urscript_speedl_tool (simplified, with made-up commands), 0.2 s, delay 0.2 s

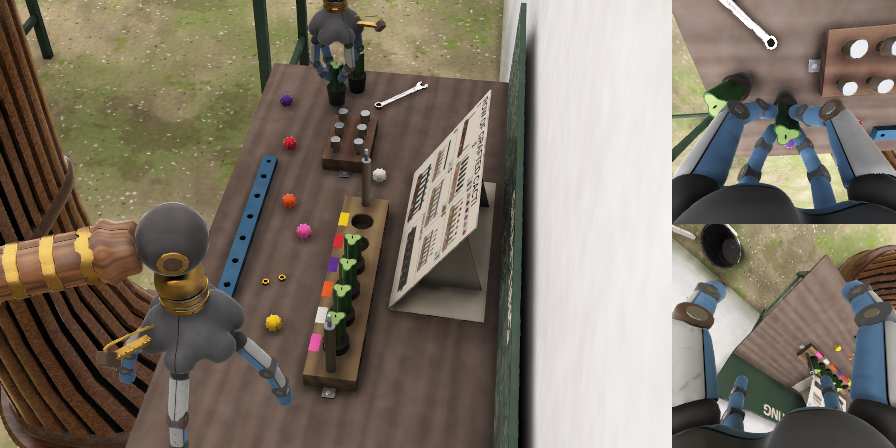R -194 948 646, 0 100 0, 17 0 99, 195, tips 0 -110 179, 109 0 179, 0 109 179, -109 0 179. L -20 1214 1759, 0 100 0, 52 0 -85, 27, tips 0 24 179, 25 0 179, 0 -23 179, -23 0 179. Base. Camera 1328, -1 71 71, 100 2 0

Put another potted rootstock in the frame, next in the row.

right: speedl(in_tool([0.001, -0.002, 0.000, 0.00, 0.00, 0.00]), a=5)
right: rq_move(0)
right: set_thumb([0.000, 0.000, 0.000])
right: set_index([0.000, 0.000, 0.000])
right: set_middle([0.000, 0.000, 0.000])
right: set_ring([0.000, 0.000, 0.000])
left: speedl(in_tool([-0.155, 0.150, -0.090, 0.00, 0.03, 0.04]), a=5)
left: rq_move(240)
left: set_thumb([0.000, -0.006, 0.002])
left: set_index([-0.010, 0.000, 0.000])
left: set_middle([-0.005, 0.009, -0.004])
left: set_ring([0.010, 0.000, -0.001])
set_base([0.000, 0.000, 0.00])
